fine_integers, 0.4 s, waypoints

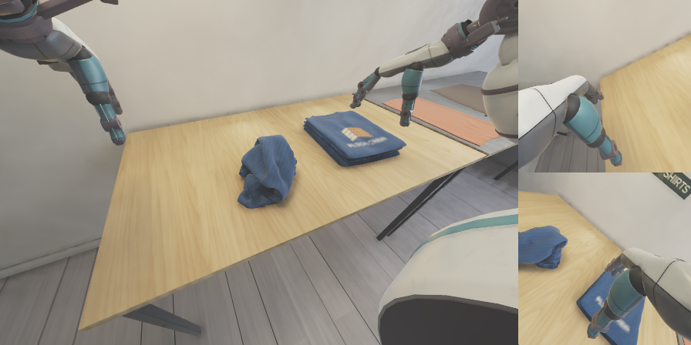R 440 -600 226, 0 0 -100, 100 0 0, 119, tips 21 -14 152, 30 130 154, 6 130 155. L 683 8 272, 0 0 -100, -100 0 0, 119, tips 22 14 152, 30 -130 154, 6 -130 154. Base. Head -35 44. Camera 244 -47 438, 59 -41 -69, -57 -82 0
44026,-59958,22625,22216,22207,10,11900,2124,-1353,15192,2996,12954,15362,572,13022,15453,68332,812,27182,22216,-22212,-3,11900,2152,1358,15193,2991,-12964,15358,582,-13018,15446,0,0,0,-6092,7631

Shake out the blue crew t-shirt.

44026,-59958,22625,22216,22207,10,11900,2124,-1353,15192,2996,12954,15362,572,13022,15453,68332,812,27182,22216,-22212,-3,11900,2152,1358,15193,2991,-12964,15358,582,-13018,15446,-54,-593,-156,-6092,7631
